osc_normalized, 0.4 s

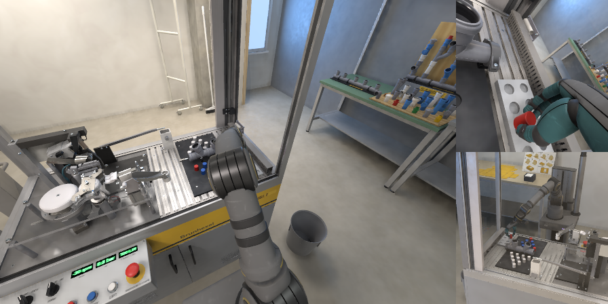R 566 -198 44, -2 2 -100, 57 -82 -3, 16, tips 12 26 104, 18 54 105, 4 54 105. Base. Camera 16 122 619, 69 -33 -65, -43 -90 0

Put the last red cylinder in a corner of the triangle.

[0.272, 0.355, -0.035, 0.130, 0.086, -0.003, 0.98, 0.005, 0.009, -0.002, 0.000, 0.000, 0.000, 0.000, 0.000, 0.000, 0.000, 0.000, 0.000]
